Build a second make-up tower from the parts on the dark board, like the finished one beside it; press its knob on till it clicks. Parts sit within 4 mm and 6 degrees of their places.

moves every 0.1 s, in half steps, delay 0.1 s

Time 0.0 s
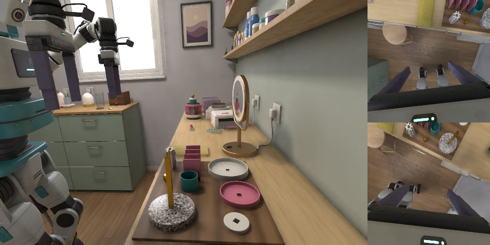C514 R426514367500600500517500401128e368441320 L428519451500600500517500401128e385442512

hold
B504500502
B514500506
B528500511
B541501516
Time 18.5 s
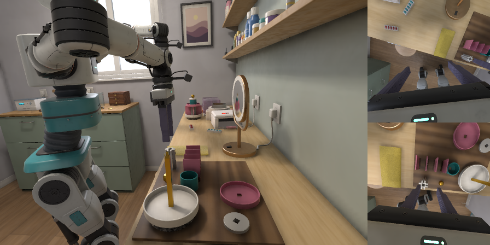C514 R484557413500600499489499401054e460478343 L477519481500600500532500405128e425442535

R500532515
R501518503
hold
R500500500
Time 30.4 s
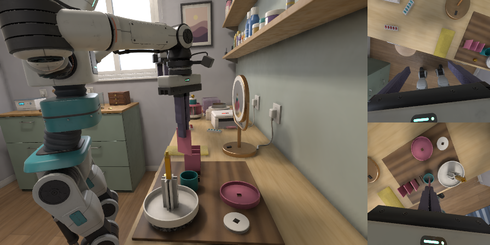C514 R498544382500600500430500428003e444480330 L477519481500600500532500405128e425442535

R487484478499536502500
R488484476499536502500
R487484478500536500500
R485486477500536500500
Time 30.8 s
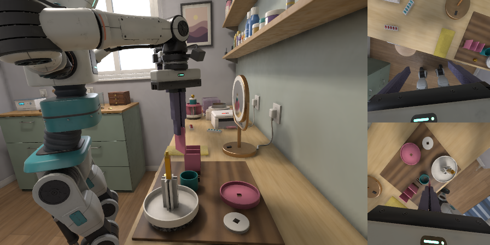C514 R495540377500600500411500454003e438481327 L477519481500600500532500405128e425442535

R487490478500536500500
R490494481500538500500
R491496484500536500500
R491500484499536502500
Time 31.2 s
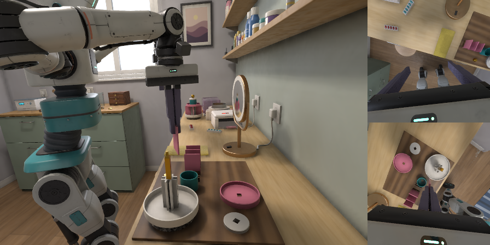C514 R492538372500600501402500481003e434482325 L477519481500600500532500405128e425442535

R488512471499534502500
R485526462500530500500
R489532468501522498500
R495530481498514499500
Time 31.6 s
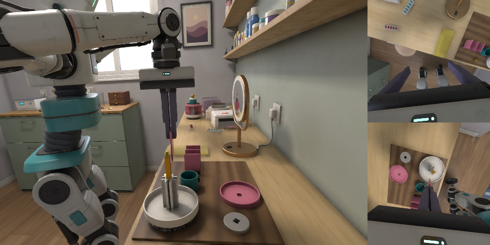C514 R489541366500600501400500505003e428485322 L477519481500600500532500405128e425442535

R499520491
R499508497500502500500
R500500500
hold
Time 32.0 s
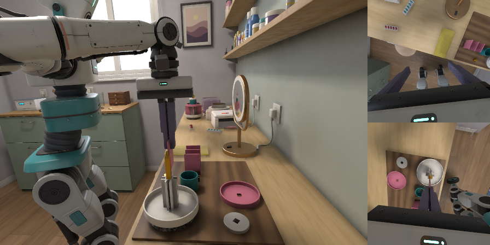C514 R489545364500600500401500510003e427485322 L477519481500600500532500405128e425442535

hold
hold
R500508500
R501518498
R499522497
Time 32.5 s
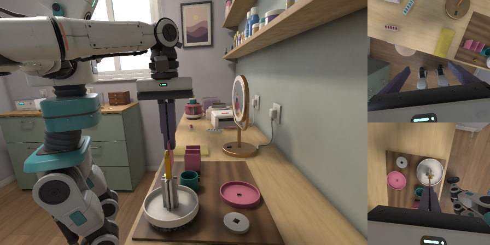C514 R489547364500600500401500510003e427485322 L477519481500600500532500405128e425442535

R498526499
R500540500
R501556498
R501556498
